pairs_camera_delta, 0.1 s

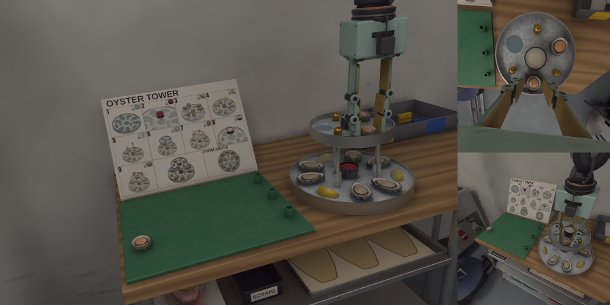R 334 -70 900, 9 92 38, 97 -17 18, 52. Base. Camera 505, -9 -92 -38

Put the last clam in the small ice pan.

position x=-2 y=-14 z=-5 rotation rx=+0.0 ry=+0.0 rz=-0.1 | base forward=+0 left=+0 turn_left=+0.0
